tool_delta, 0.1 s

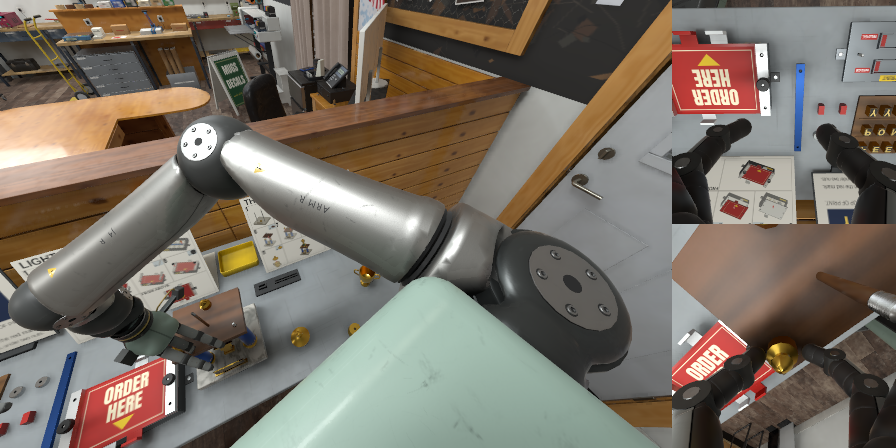R -371 590 134, 1 100 -1, 98 -1 -21, 31, tips 0 -25 145, 23 103 129, 0 23 147, -23 102 129. L -673 524 -39, 0 100 0, -94 0 -34, 55, tips 0 37 145, 23 -102 129, 0 -36 147, -23 -103 129. Base. Camera 786, 0 75 66, 100 0 0

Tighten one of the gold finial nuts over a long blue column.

R500500500500500501495t500504500i500500500m500496500r500500500 L500500500500500500501t500500500i500501500m500500500r500501500 B500500500
